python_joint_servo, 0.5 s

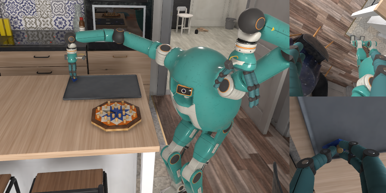R joints 102 94 -80 59 107 -89 -69, 517 -591 40, 3 5 -100, 53 85 6, 3, tips 0 -10 146, 12 10 147, -12 10 147. L joints 46 141 -2 88 140 -109 100, 336 425 321, 0 0 -100, 0 -100 0, 126, tips 0 75 145, 12 -74 147, -12 -74 147. Torso joints 396. Base. Camera 1018 845 702, -52 -70 -48, -81 58 3
right.servo_j([1.780, 1.634, -1.405, 1.036, 1.876, -1.546, -1.201])
right.gripper.move(0.003)
right.move_thumb(0.000, -0.010, 0.146)
right.move_index(0.012, 0.010, 0.147)
right.move_middle(-0.012, 0.010, 0.147)
left.servo_j([0.809, 2.463, -0.041, 1.544, 2.436, -1.907, 1.748])
left.gripper.move(0.126)
left.move_thumb(0.000, 0.075, 0.145)
left.move_index(0.012, -0.074, 0.147)
left.move_middle(-0.012, -0.074, 0.147)
torso.move(0.396)
base.move(0.000, 0.000, 0.000)

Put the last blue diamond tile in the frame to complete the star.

right.servo_j([1.862, 1.656, -1.345, 1.158, 1.827, -1.648, -1.166])
right.gripper.move(0.000)
right.move_thumb(0.000, -0.006, 0.145)
right.move_index(0.012, 0.008, 0.146)
right.move_middle(-0.012, 0.007, 0.146)
